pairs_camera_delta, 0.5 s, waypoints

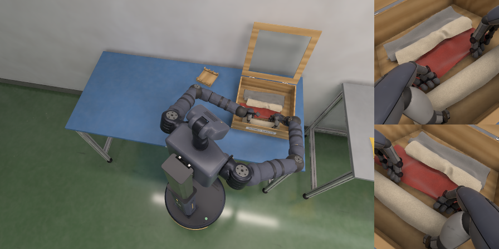R 585 -2 1623, -30 53 80, 6 -82 57, 55, tips 15 12 124, 21 82 125, 4 81 125, -12 85 122, -27 84 109. L 449 -30 1643, 29 65 70, -43 74 -51, 54, tips 15 -13 125, 21 -81 125, 4 -81 126, -12 -83 122, -27 -84 109. Base. Camera 2341, -4 -47 -88

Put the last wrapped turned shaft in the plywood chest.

R: position x=+0 y=+0 z=-4 rotation rx=-0.8 ry=-0.4 rz=+0.2 grip=-1 thumb thumb_x=+0 thumb_y=+0 thumb_z=+0 index index_x=+0 index_y=+1 index_z=+0 middle middle_x=+0 middle_y=+0 middle_z=+0 ring ring_x=-2 ring_y=-1 ring_z=+1 little little_x=+0 little_y=+0 little_z=+0 | L: position x=-1 y=-2 z=-4 rotation rx=-0.7 ry=-0.3 rz=+0.0 grip=-1 thumb thumb_x=+0 thumb_y=+0 thumb_z=+0 index index_x=+0 index_y=+0 index_z=+0 middle middle_x=+0 middle_y=+0 middle_z=+0 ring ring_x=-2 ring_y=-3 ring_z=+1 little little_x=+0 little_y=+0 little_z=+0 | base forward=+0 left=+0 turn_left=+0.0
